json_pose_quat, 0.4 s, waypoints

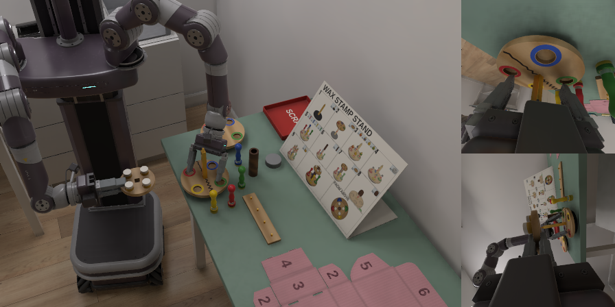R 449 164 168, -13 99 0, -1 0 -100, 11. L 329 407 56, 50 -28 -82, 50 87 1, 94. Base. Camera 1444 370 1279, -70 8 -71, 11 99 0
{"right": {"position": [0.449, 0.164, 0.168], "rotation": [0.705, -0.706, -0.044, 0.048], "gripper": 0.011}, "left": {"position": [0.329, 0.407, 0.056], "rotation": [0.293, 0.248, 0.920, -0.074], "gripper": 0.094}, "base": [0.000, 0.000, 0.000]}

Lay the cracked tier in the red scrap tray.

{"right": {"rotation": [0.706, -0.706, -0.044, 0.048], "gripper": 0.000}, "left": {"position": [0.328, 0.407, 0.044], "rotation": [0.293, 0.247, 0.921, -0.074]}}
